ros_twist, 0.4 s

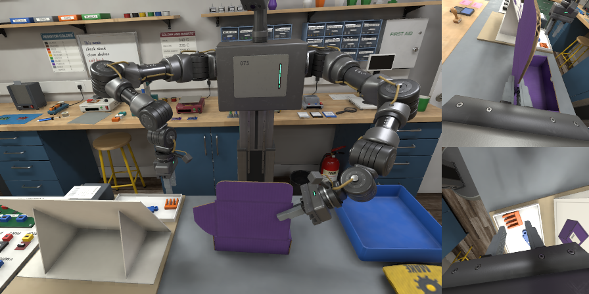R 432 -340 115, 1 1 -100, 100 -3 1, 40. L 633 32 176, -6 -84 -54, -100 8 -1, 7. Base. Camera 1164 -74 673, -88 -9 -47, -7 100 -5

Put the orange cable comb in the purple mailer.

right_twist: {linear: {x: -0.009, y: -0.014, z: 0.001}, angular: {x: 0.00, y: 0.02, z: 0.14}}
right_gripper: {position: 0.040}
left_twist: {linear: {x: 0.001, y: -0.001, z: 0.000}, angular: {x: 0.00, y: 0.00, z: 0.00}}
left_gripper: {position: 0.000}
cmd_vel: {linear: {x: 0.000, y: 0.000}, angular: {z: 0.000}}
